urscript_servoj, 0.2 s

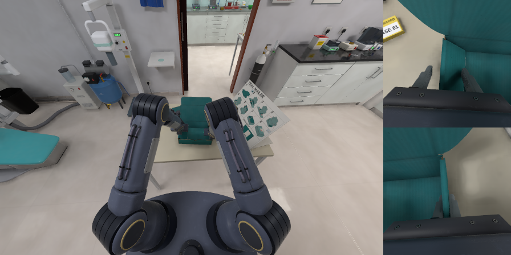R joints -29 71 -36 94 -33 -7 53, 598 -140 24, 52 -3 -85, -5 -100 0, 9. L joints -26 65 -22 88 -38 9 49, 606 75 53, 46 -2 -89, -5 -100 0, 64. Torso joints 584. Base. Head 0 52. Camera 47 0 791, 62 0 -78, 0 -100 0
servoj([-0.5017, 1.2381, -0.6281, 1.6484, -0.5701, -0.1304, 0.9289]) # right
rq_move(235) # right
servoj([-0.4512, 1.1414, -0.3808, 1.5420, -0.6658, 0.1494, 0.8613]) # left
rq_move(106) # left
set_torso([0.584])
set_base([0.000, 0.000, 0.0000])
set_head([-0.0011, 0.8999])

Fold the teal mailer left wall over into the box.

servoj([-0.5347, 1.2905, -0.6774, 1.6517, -0.5254, -0.1894, 0.9466]) # right
rq_move(255) # right
servoj([-0.5823, 1.2703, -0.5939, 1.5866, -0.6183, -0.0867, 0.9822]) # left
rq_move(105) # left
set_base([0.000, 0.000, -0.0001])
set_head([0.0001, 0.9000])
